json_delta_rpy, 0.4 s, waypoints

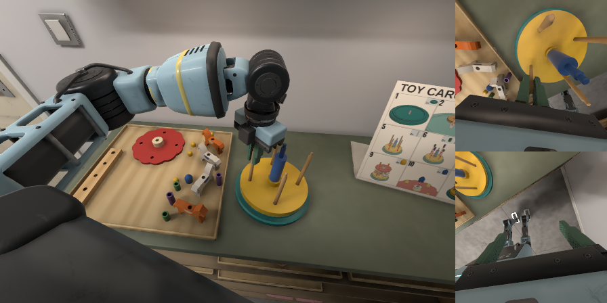R 300 -246 364, 0 0 -100, 0 -100 0, 110. L 491 93 145, -1 1 -100, -49 -87 0, 9. Base. Head 23 46. Camera 175 31 492, 64 27 -72, 39 -92 0

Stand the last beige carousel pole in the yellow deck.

{"left": {"position": {"x": 0.0, "y": 0.0, "z": 0.2}, "grip": 0.20}}
